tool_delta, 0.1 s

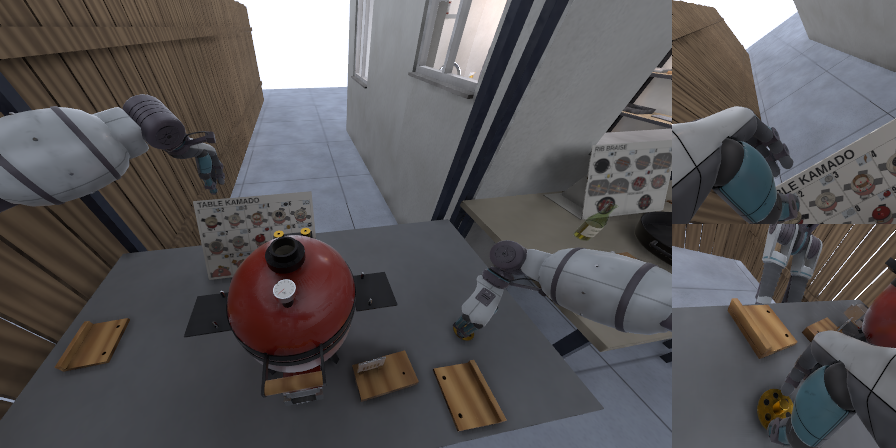R 402 694 310, 0 100 1, -78 1 -62, 20, tips 21 30 153, 22 86 155, 9 54 93. L -387 376 622, 0 100 0, 18 0 -98, 34, tips 22 -31 153, 34 -85 154, 9 -85 154. Base. Head 12 41. Camera 729, 0 66 75, 100 0 0

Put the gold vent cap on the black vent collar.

R500500500500500500492t500507500i501495500m500500500 L500500500500500500499t500500500i500500500m500500500 B500500500 E499500
